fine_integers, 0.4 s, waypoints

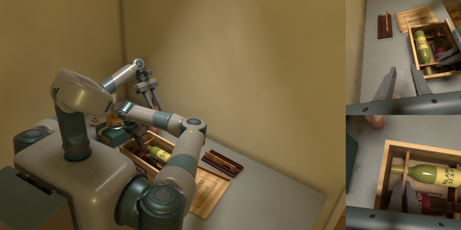R 585 197 78, 32 -7 -94, -20 -98 0, 7. L 742 208 217, -13 -56 -82, -98 22 0, 38. Base. Camera -282 -459 894, 76 42 -50, 50 -87 3
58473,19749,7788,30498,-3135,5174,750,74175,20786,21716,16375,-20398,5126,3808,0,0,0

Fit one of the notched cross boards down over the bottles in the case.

58494,19800,7674,30490,-3131,5159,2550,74200,20804,21683,16373,-20392,5128,3807,-4,6,-1
